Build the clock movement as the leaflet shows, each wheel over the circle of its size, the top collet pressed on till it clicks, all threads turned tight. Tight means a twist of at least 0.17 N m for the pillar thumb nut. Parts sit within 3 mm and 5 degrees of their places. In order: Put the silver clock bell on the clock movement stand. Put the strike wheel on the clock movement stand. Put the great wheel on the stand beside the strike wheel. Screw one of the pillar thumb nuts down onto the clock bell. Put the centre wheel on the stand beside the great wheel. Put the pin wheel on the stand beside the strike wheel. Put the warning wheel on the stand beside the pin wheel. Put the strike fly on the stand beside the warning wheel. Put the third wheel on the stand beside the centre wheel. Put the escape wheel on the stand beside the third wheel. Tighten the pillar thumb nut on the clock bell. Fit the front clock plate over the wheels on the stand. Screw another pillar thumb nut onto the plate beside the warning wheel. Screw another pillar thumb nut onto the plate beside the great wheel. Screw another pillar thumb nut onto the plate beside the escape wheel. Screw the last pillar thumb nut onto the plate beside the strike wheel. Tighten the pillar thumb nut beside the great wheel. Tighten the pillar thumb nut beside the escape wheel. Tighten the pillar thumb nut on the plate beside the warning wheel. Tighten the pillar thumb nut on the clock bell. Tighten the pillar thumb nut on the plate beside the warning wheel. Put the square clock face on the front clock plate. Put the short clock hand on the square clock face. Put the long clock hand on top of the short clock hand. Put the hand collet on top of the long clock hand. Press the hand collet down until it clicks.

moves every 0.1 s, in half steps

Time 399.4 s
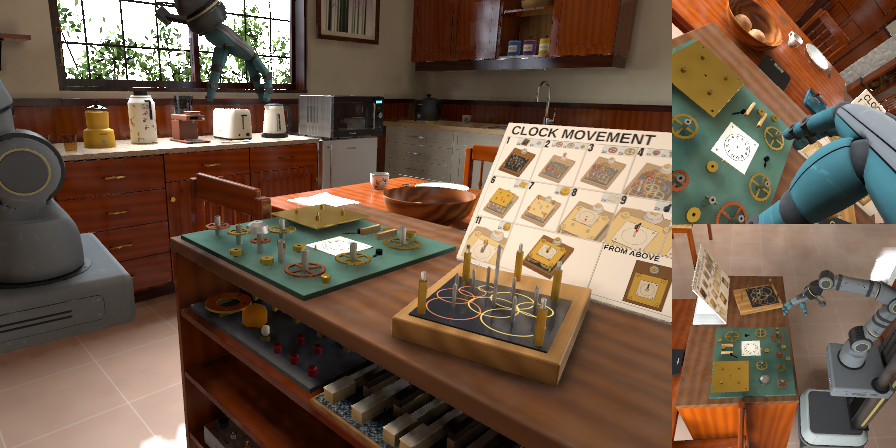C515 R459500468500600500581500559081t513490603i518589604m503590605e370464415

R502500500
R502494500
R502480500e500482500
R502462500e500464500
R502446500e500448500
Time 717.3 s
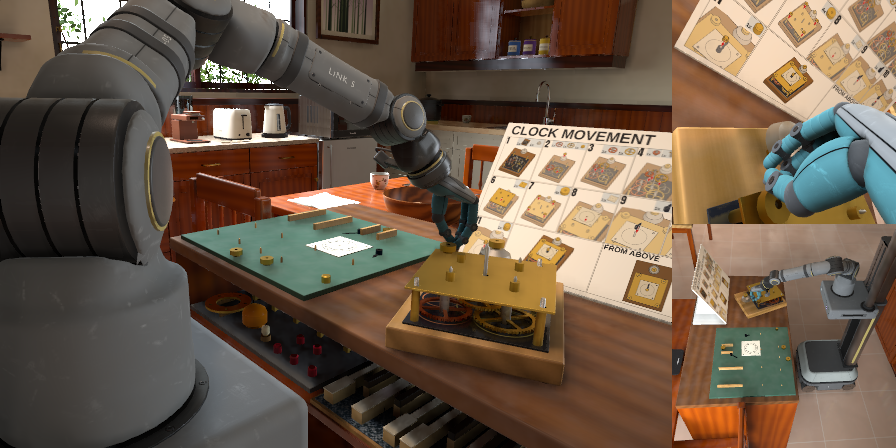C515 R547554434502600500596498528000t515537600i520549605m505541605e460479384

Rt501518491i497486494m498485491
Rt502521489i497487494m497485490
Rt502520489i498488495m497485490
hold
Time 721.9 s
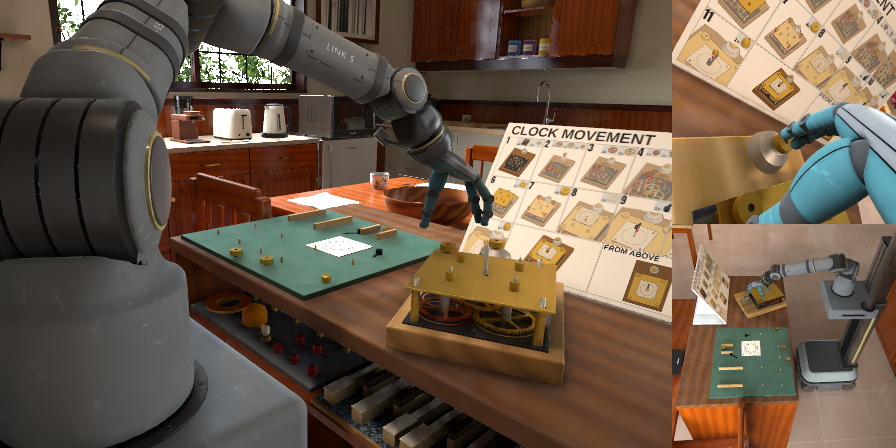C515 R547545434502600500596499528081t513490603i520588605m506589606e459476382

hold
R500500498500496500500t500507501i500495501m500497500
R501500496500482500500t500513501i500491500m500491499
R499500494500464500500t500515501i500490500m500488500
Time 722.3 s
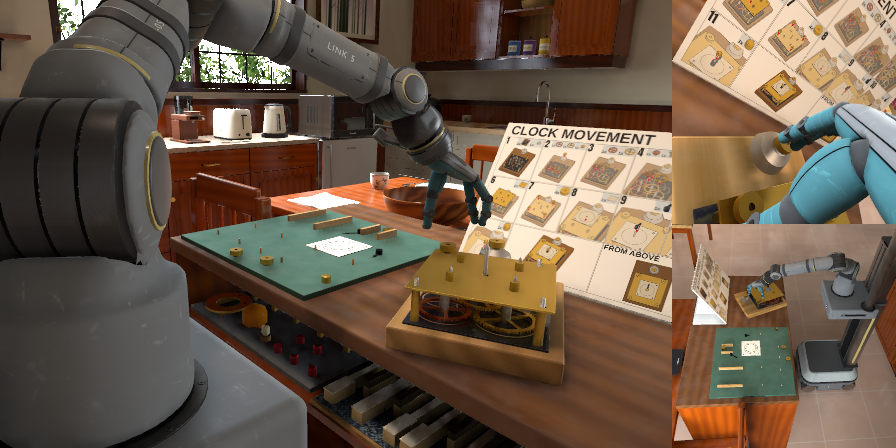C515 R546545434502600500595499530077t513496604i520583606m505586606e459475382

R499504492500434502500t500512500m500489500
R497504492500408502500t500511500i500492499m500488500
R497500494502386500500t500513500i500489500m500488500
R497492495504374499500t500507500i500488500m500488500
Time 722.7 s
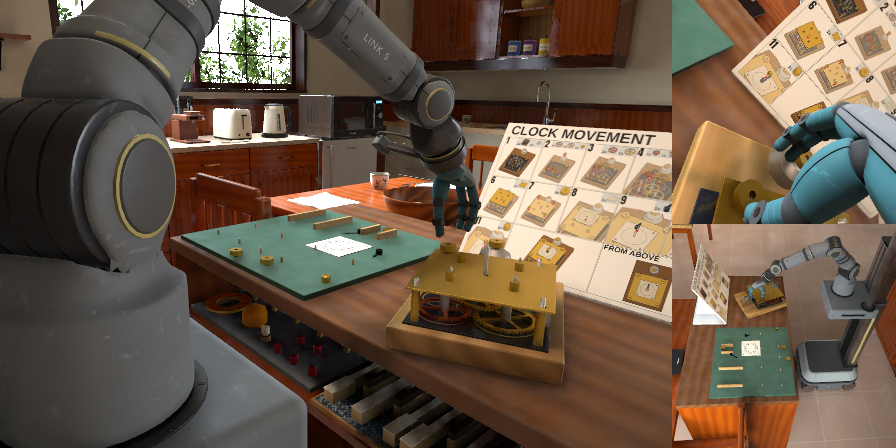C515 R546547432500600499569501572044t513513605i520569605m505570605e473465371

R498486500505368497500t500505500i500493500m500493500e625490414
R500486500506366499500t500503500i500495500m500495500e608522446
R502492502504364501500t500503499i500498499m500498499
R502498500504366503500t501515497i500493499m500493498
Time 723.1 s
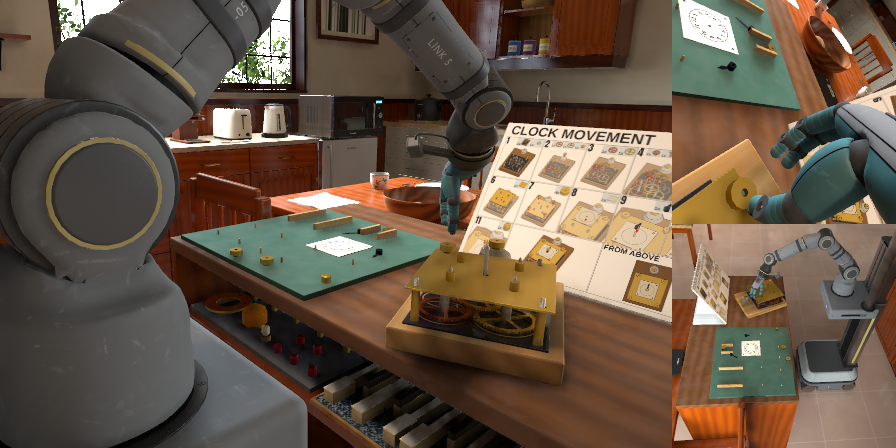C515 R545546433501600500504500600034t513517604i520562605m505563605e491465360

R502502498502370502500t500502500i500498500m500498500
R503504496500380502500t501511498i500493499m500493499
R503506496498402502500t499494501i500502500m500502501
R501506496498426502500
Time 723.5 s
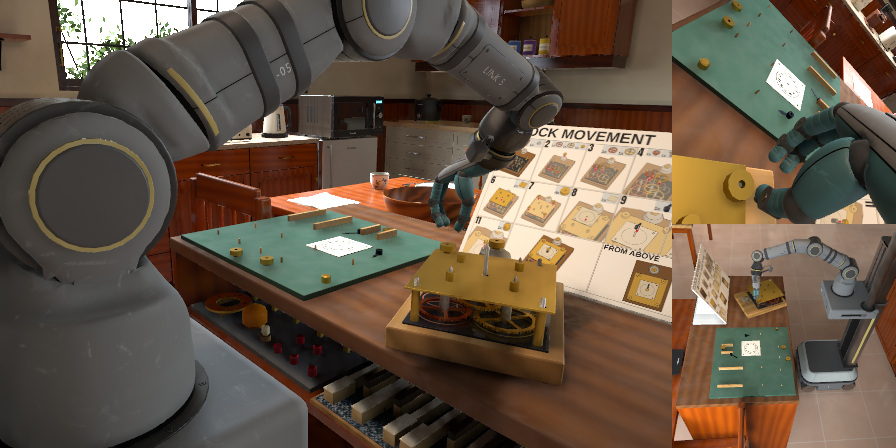C515 R546546433500600500444500583024t513523604i520559605m505559605e503480363

R501504496498456502500i500504501
hold
hold
hold
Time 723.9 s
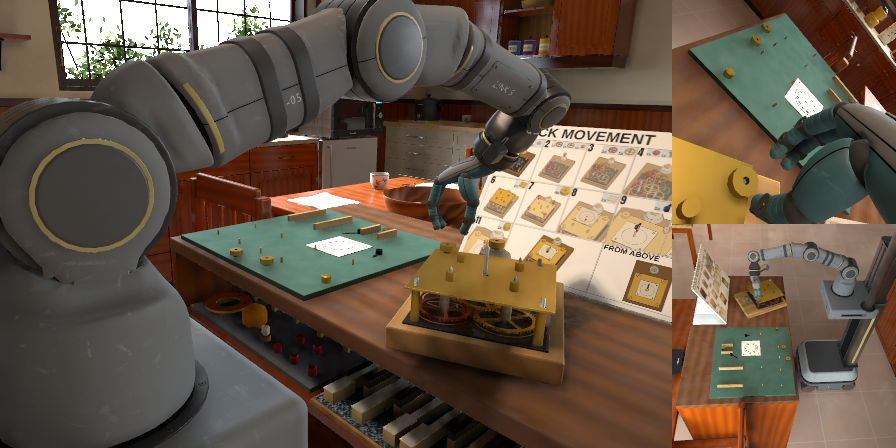C515 R546547432500600500433500574032t512518604i520562605m505562605e506488365

hold
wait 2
R495510493
R491520489
R491528489
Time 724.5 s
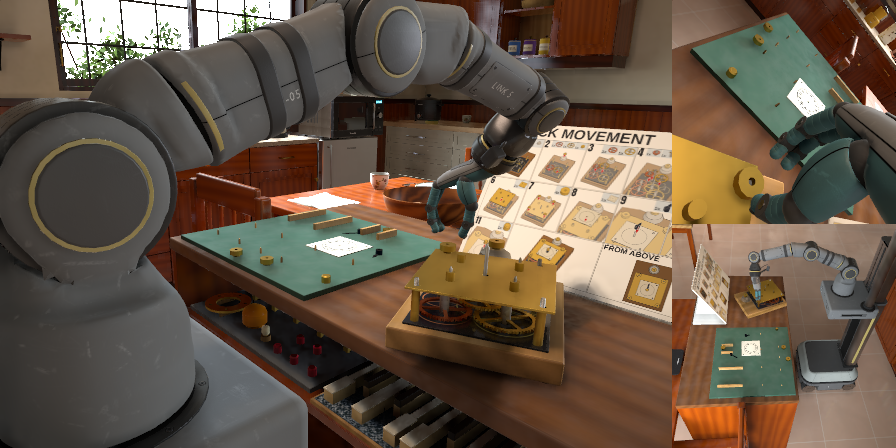C515 R545548431500600500433500574032t512517604i520562605m505562605e506487365

R495530493
R498528498
R500528498
hold
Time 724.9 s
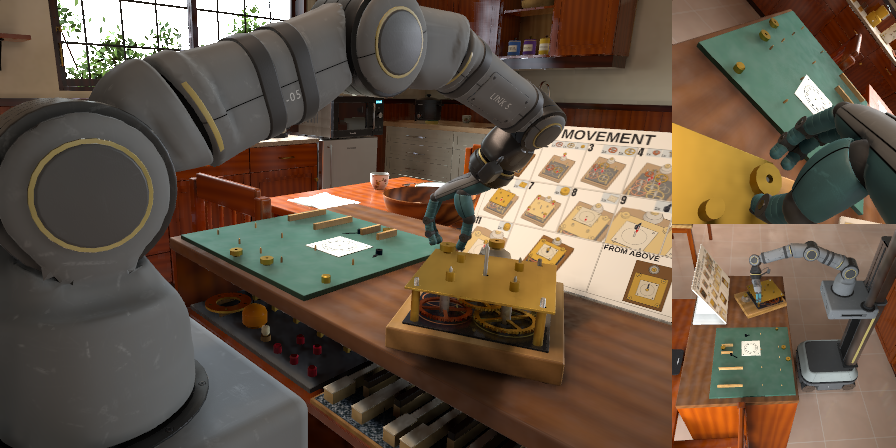C515 R545553431500600500433500574032t512517604i520562605m505562605e506487365

R500510498
hold
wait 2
R500500500t500503500i500497500m500497500
Rt500505500i500495500m500495500
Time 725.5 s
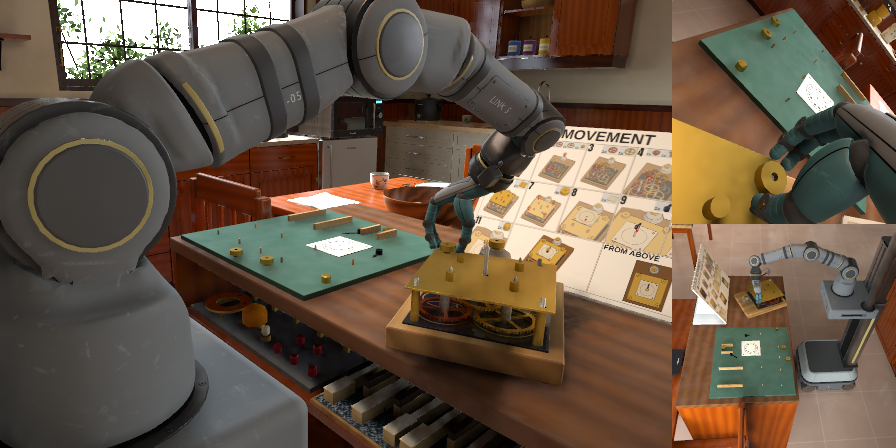C515 R544554431500600500433500574030t512518604i520560605m505561605e506488365

Ri500495500
Rt500504500i500495500m500495500
Rt500499500i500495500m500495500
Ri500495500m500495500
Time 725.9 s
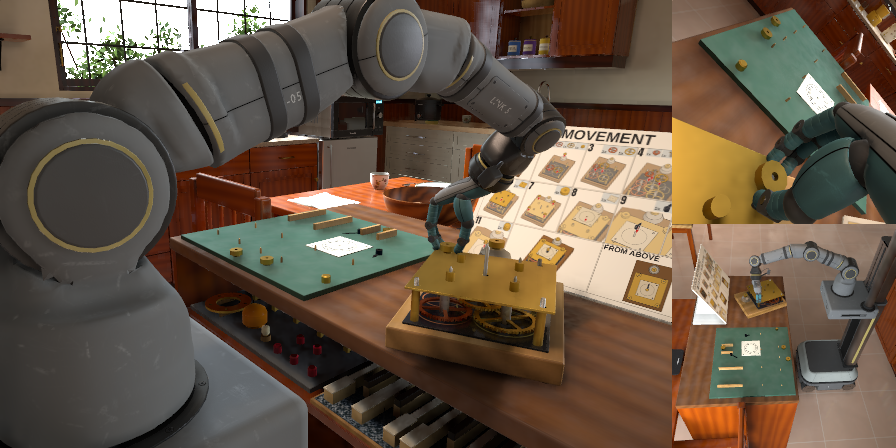C515 R544554431500600500433500574022t513520604i520555606m505555605e507488365

Ri500494500m500495500
Ri500500499m500495500
Rt501505499i500497499m500498499
Rt502517496i499492497m500494497
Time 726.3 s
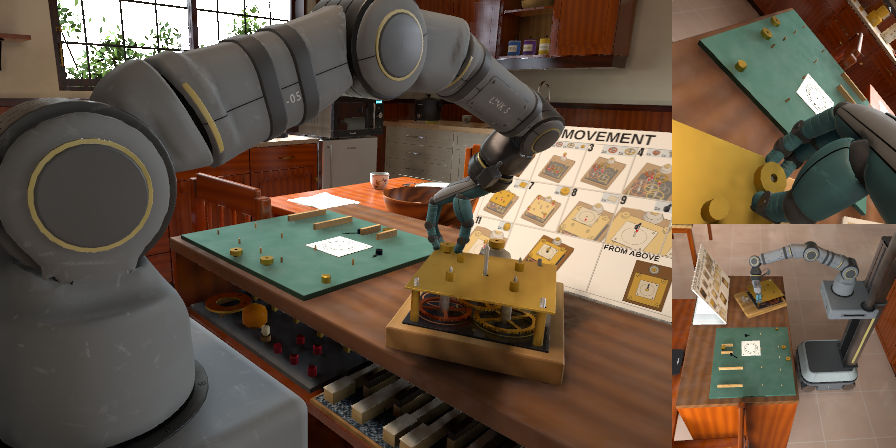C515 R544554431500600500433500574020t513520604i520553605m506552606e506488365

Rt502525492i498487496m499490495
Rm499490495
R500500500502504498500i498487496m499489495
R500500500502508498500
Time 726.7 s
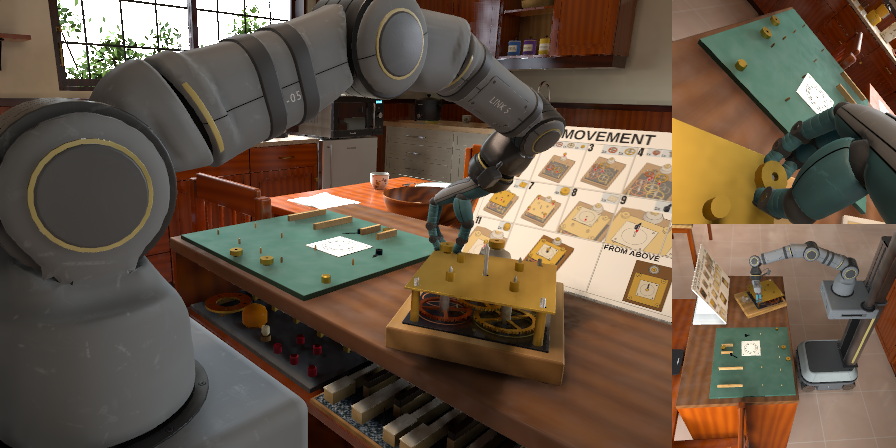C515 R544554431500600500434500575016t513523604i521551605m505551605e506488365

R500500500500514500500
R500500500500520500500
R500500500500524500500
R500500500500526500500
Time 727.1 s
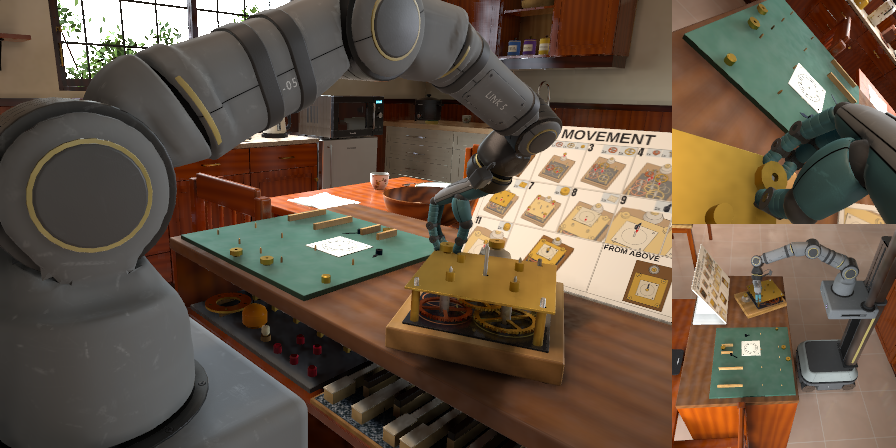C515 R544554431500600500442500581016t512522604i522551605m505550605e505484364

R500500500500526500500
R502500500500526500500t504524491i496488495m500490495
R502500500500526500500t505523492
R502500500500526500500t505524491
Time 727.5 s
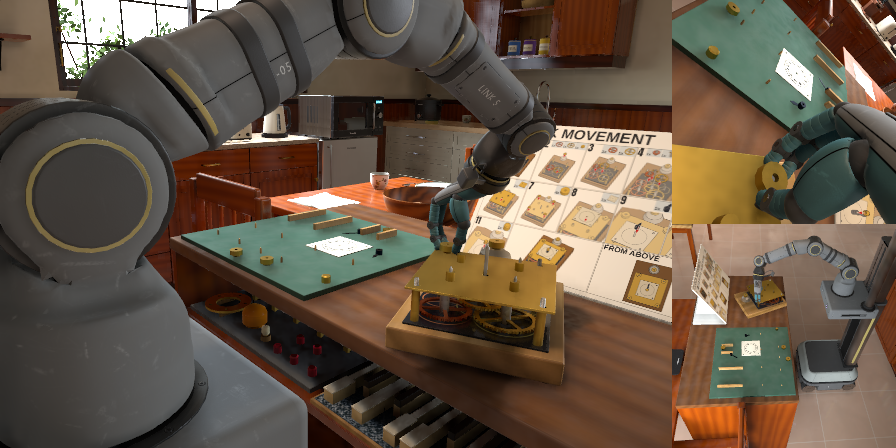C515 R544554431500600500454500589016t511522604i521551605m505551605e504480362

R502498500500526500500t505524491i497487495
R500498500500522500500
R500500500500518500500
Rt504523492m499490496
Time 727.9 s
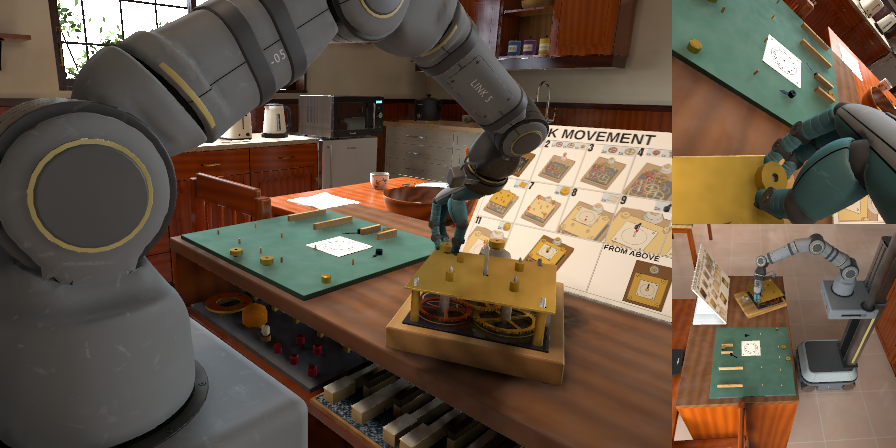C515 R544554431500600500465500594016t512522604i521551605m505550605e502476361

hold
Rt505523492
Rt505526490i497486494m500489494
Rt506529488i496484494m500488494
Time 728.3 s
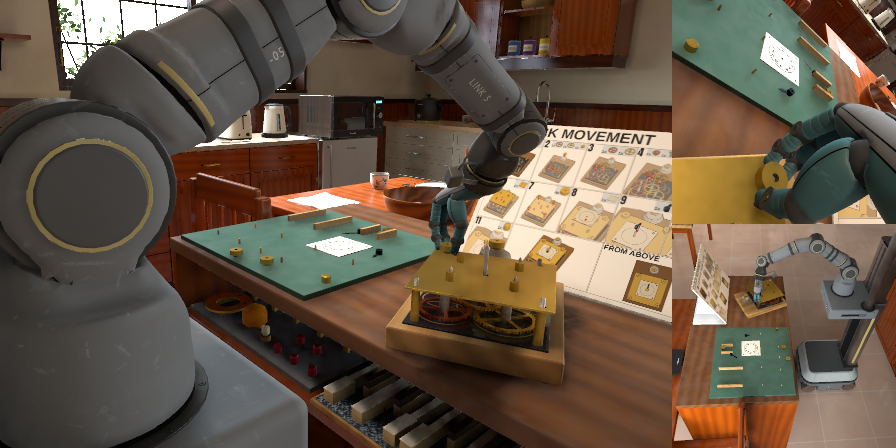C515 R544554431500600500466500594015t512523604i521551605m504550605e502476361

Rt506532486i496483493m500487493
R500498500500504500500t505525490i497486494m500490495
R502500500500510500500t504526490m501490495
R500500500500518500500t504529488i498484493m501489494
